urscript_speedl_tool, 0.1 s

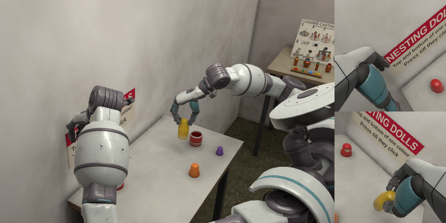R 116 828 1323, -1 100 -1, -97 -1 25, 28, tips 21 33 153, 30 81 155, 5 81 154. L -225 734 995, 0 100 0, 77 0 -64, 119, tips 22 14 152, 30 -130 154, 6 -130 154. Camera 1018, 3 51 86, 100 -5 0

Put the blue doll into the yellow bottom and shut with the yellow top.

speedl(in_tool([-0.213, -0.082, 0.020, 0.01, 0.05, 0.22]), a=5) # right
rq_move(228) # right
set_thumb([0.000, 0.000, 0.000]) # right
set_index([0.000, 0.000, 0.000]) # right
set_middle([0.000, 0.000, 0.000]) # right
speedl(in_tool([0.000, 0.000, 0.000, 0.00, 0.00, 0.00]), a=5) # left
rq_move(0) # left
set_thumb([0.000, 0.000, 0.000]) # left
set_index([0.000, 0.000, 0.000]) # left
set_middle([0.000, 0.000, 0.000]) # left
